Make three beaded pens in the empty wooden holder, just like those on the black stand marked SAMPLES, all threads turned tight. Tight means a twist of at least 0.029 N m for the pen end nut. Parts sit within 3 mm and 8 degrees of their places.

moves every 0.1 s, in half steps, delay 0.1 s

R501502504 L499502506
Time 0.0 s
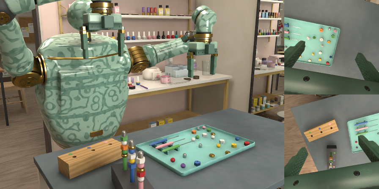C514 R469521465500600501583500555110e407483447 L557545514501600500583500555110e569517588

R501494504 L502494506
R500478507e468494488 L502480506e495450465
R500460507497500499500e467476494 L499462506497500499500e492426467
R500450507e464464498 L499450506e487412467
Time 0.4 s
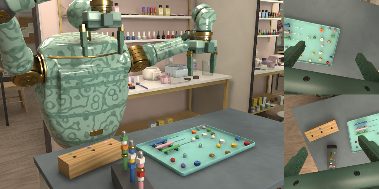C514 R469518465500600501583499555110e406482447 L558542514501600500583500555110e568515588

R501454504e466466496 L500454507500500500500e490416463
R504462499e467472494 L504464502e490422461
R506478498501500502500e469484490 L507478500e493436458
R506494501 L506494501
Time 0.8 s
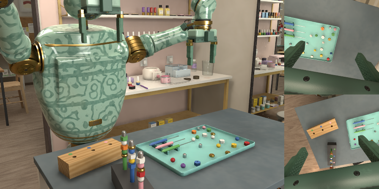C514 R469508465500600501583500555110e405472450 L557533514501600499583500555110e566503590

hold
L502502503500500500500
hold
hold
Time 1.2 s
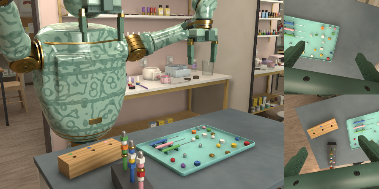C514 R469508465499600501583500555110e406471451 L558533514501600500583500555110e566501590

B499500498
B496502491
B492505479
B487507465
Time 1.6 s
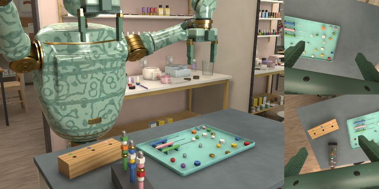C514 R468508465499600501584500554110e404470452 L557533512501600500584500554110e566501589

B482510453
B478513443
B474515434
B472516427
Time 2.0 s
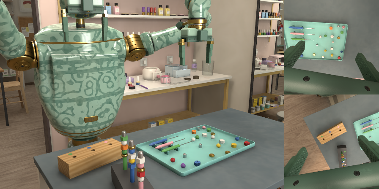C514 R453508470500600501591500541110e391470464 L548532504501600499591500541110e568501580

B470518422
B470518421
R504502502500500500500 B469518420
B470518422
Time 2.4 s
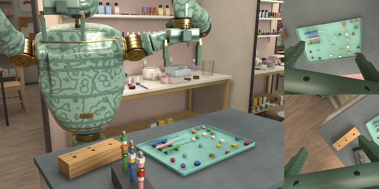C514 R433508481500600501598500520110e371470488 L533533493500600499598500520110e569501563

R502500503 B472517428
B473520432
R487508487 B477520438
B482512453
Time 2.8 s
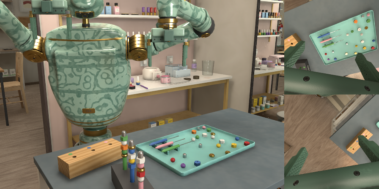C514 R419507498500600500600500500110e354472516 L520532489500600499600500500110e565499545

B488505465
B493501479
B497499492
hold
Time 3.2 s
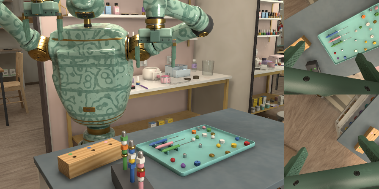C514 R411508503501600501600499491110e348473531 L510532485500600499600499491110e561498535

hold
hold
hold
hold
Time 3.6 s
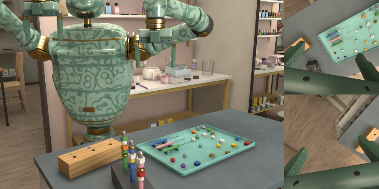C514 R411508502500600501600500491110e347473531 L510532485500600499600500491110e561498535

hold
hold
hold
hold
L508506502500504500500
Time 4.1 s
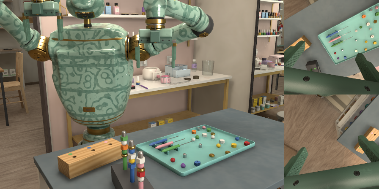C514 R411508502500600501600500491110e347473531 L511532485500600499600500491110e561498535

L517512500500510500500
L533520499500520500500
L549526498500528500500
L561530497500534500500
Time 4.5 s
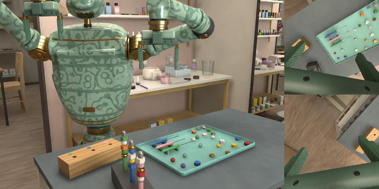C514 R411508502500600501600500491110e347473531 L514534485500600499599500484110e563501536

L567534498500536500500
L567536498500536500500
L567534498500536500500
L567534498502538499500
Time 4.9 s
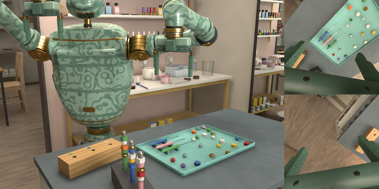C514 R411508502500600501600500491110e347473531 L527541484499600499591500459110e567509542

L568534497501538497500
L568536497499536498500
L567536498500536500500
L562532499500536500500
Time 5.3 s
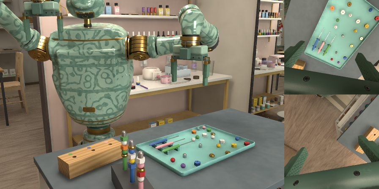C514 R411508502500600501600500491110e347473531 L542547483500600500577500436110e571515547

L557528498499532498500
L542522498499524498500
L526514499500514500500
L512508499500506500500
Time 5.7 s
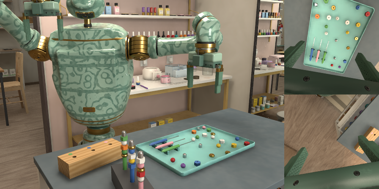C514 R411508502500600501600500491110e347473531 L553553483500600500561500421110e572518551

L503504501
hold
hold
hold
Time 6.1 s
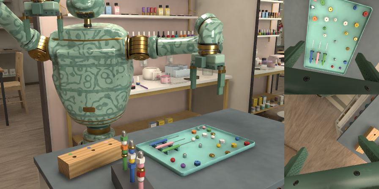C514 R411508502500600501600500491110e347473531 L555554482500600500558500419110e572518551

hold
hold
L498504501
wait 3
L494508499497500502500
L485518496495500506500
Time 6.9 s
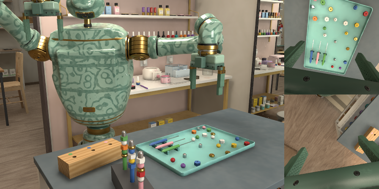C514 R411508502500600501600500491110e347473531 L554554482500600500559500419110e572518551

L470534491490500514500
L457546486486500519460
L447558483481500525460
L440564480479500529460
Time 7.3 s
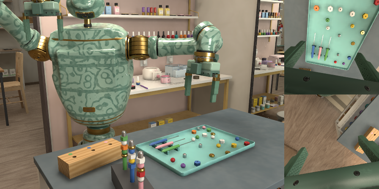C514 R411508502500600501600500491110e347473531 L547561480489599492558500419092e573520553

L438566480477500530460
L437566478477500530460
L435566479477500530483
L438566480478500532500
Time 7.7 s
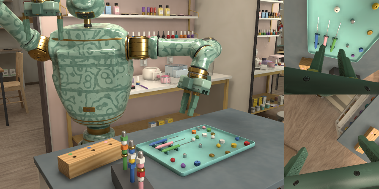C514 R411508502500600501600500491110e347473531 L535575475469593478558500419022e574523557

L443560481479500529500
L450552483481500525500
L463536489486500519500
L478522493491500511500
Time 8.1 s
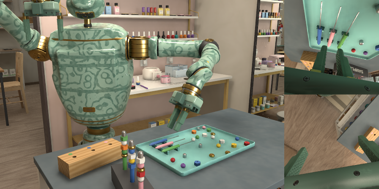C514 R411508502500600501600500491110e347473531 L523586472453582467558500418022e574524557

L491512497
L496506501
hold
hold
L493514497
